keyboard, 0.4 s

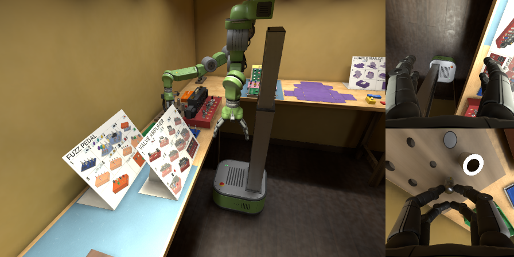R -215 656 1366, -11 99 -6, 51 0 -86, 15, tips 18 -16 146, 18 15 146, -18 7 143, -18 -7 143. L 156 519 798, 0 100 0, -98 0 18, 126, tips 18 74 147, 18 -74 147, -18 -74 147, -18 74 147. Base. Camera 722, -2 51 86, 100 4 0

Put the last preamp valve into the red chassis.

R> d23 r49 s17 k1 e14 x15 middle 0 -1 0
